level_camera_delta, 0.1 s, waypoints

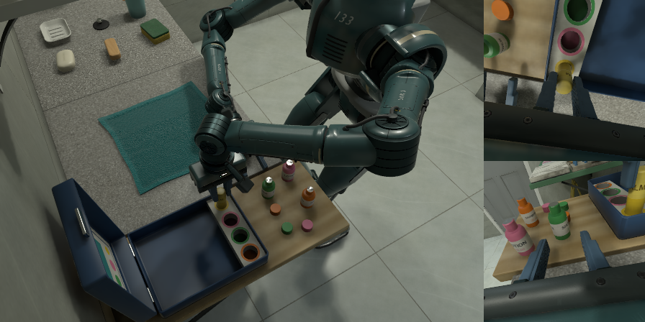R 26 802 554, 44 25 -86, -89 -1 -45, 46. L -52 754 456, 1 100 0, -88 0 -47, 22. Base. Camera 837, 0 81 59, 100 0 0

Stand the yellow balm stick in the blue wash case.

R500500500500500500500 L500514500500500500478 B501500500
